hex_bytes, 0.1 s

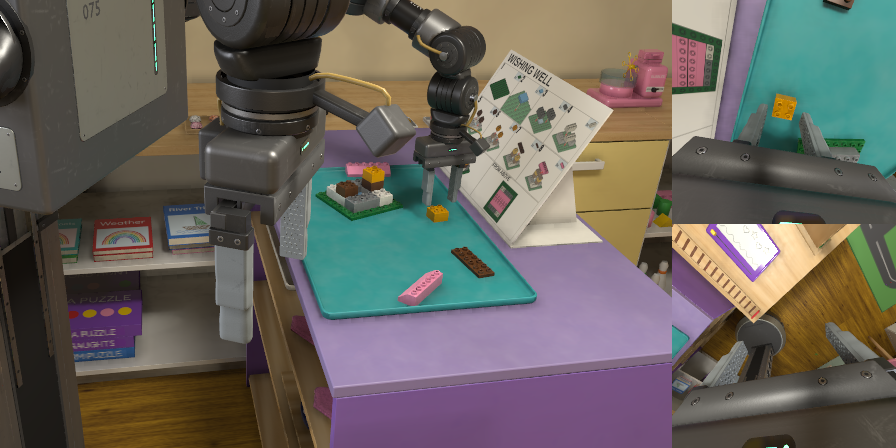R -34 287 479, 0 100 0, -26 0 -96, 110. L 234 605 1349, 0 100 0, -92 0 -38, 46. Base. Camera 1437, 2 45 89, 100 -5 0

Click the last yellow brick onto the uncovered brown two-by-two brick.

8008008008008008000007F7800852800800800960800800800
